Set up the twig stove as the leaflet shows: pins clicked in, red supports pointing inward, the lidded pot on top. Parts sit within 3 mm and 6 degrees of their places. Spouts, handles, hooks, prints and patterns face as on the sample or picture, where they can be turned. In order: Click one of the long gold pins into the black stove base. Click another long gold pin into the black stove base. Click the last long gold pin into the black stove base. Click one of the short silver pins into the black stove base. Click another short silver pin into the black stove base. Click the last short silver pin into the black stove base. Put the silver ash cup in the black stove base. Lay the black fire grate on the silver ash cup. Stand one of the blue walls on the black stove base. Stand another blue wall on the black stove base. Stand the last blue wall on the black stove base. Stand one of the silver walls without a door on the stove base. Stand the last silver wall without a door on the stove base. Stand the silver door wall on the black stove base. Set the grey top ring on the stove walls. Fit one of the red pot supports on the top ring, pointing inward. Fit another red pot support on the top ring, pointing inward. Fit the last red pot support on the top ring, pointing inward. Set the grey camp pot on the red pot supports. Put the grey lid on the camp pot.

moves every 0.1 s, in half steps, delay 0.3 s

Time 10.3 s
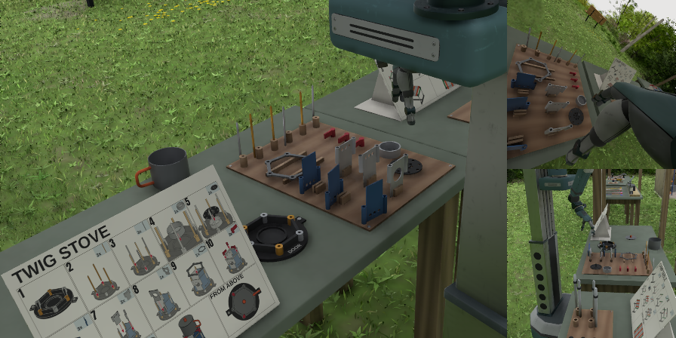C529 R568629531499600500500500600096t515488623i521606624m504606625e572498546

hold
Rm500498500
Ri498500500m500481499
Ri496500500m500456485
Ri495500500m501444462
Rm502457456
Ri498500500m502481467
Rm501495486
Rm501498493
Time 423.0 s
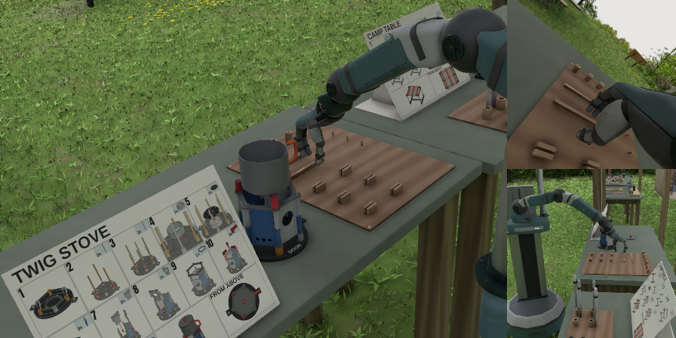C529 R512668560500600500443500582037t515521624i521573625m504573626e577576474

B551504582
B551504581
B550504579
B548504577
B546504574
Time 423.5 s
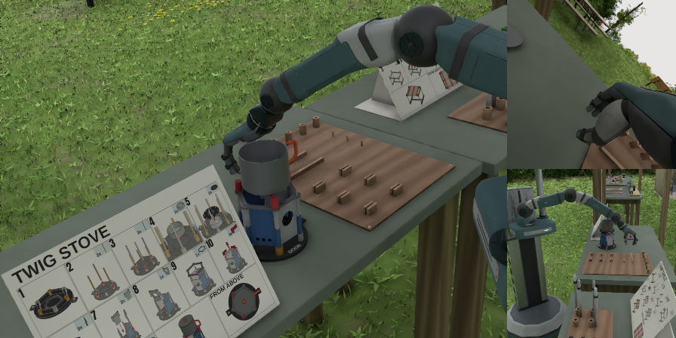C529 R476668548500600500422500563037t515521624i521573625m504573626e564576483

B544504569
B542503565
R502500502 B539503560
B535503556
B532503551
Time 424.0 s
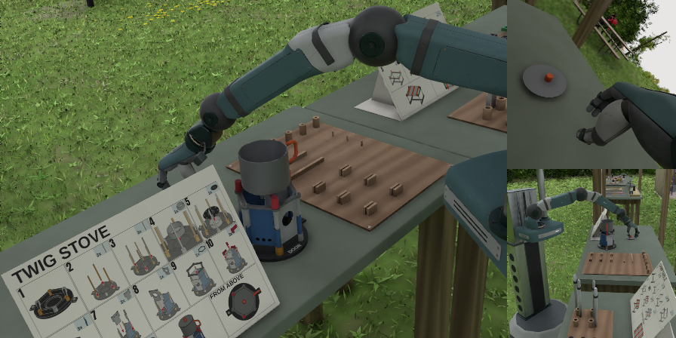C529 R444668526500600500407500538037t515521624i521573625m504573626e547576489

B528502543
B524502535
R500500502 B520502529
B516501523
B511501516
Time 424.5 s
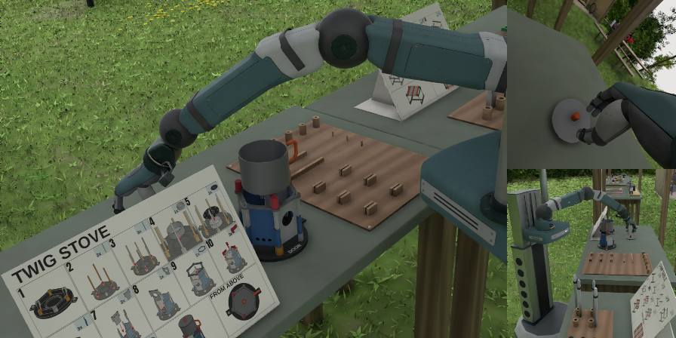C529 R426668506500600500402500518037t515521624i521573625m504573626e533576490

R502498502 B507501510
B503501505
hold
R500500500
hold
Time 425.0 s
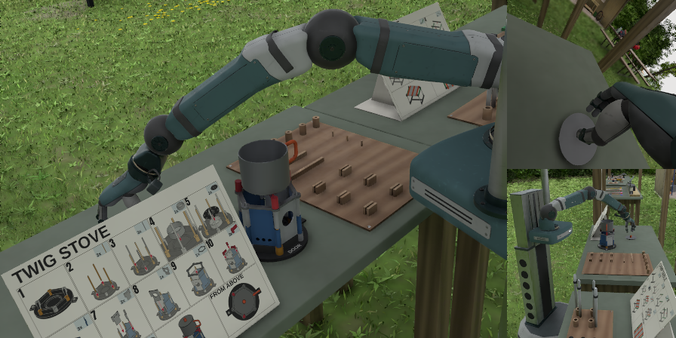C529 R420668499500600500401500512037t515521624i521573625m504573626e528576490

hold
hold
hold
hold
hold
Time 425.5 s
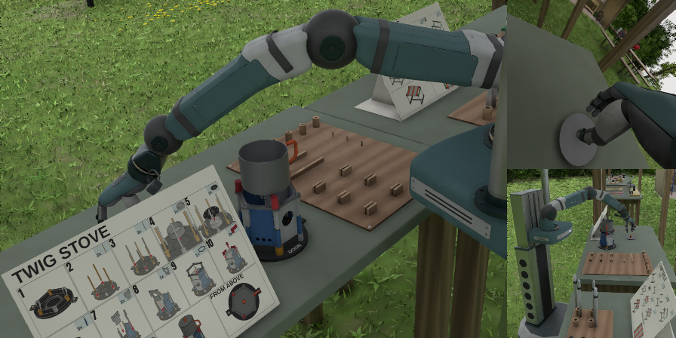C529 R420668499500600500401500511037t515521624i521573625m504573626e528576490

R503500506 B500500500
R504500511500502500500
R508498519500504500500
R508498523500504500500
R508498519
R504500513500502500500
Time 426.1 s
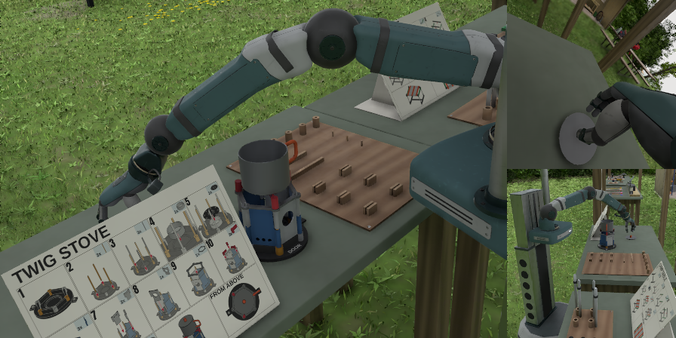C529 R421668499500600500401500512037t515521624i521573625m504573626e528575490

hold
hold
hold
hold
hold
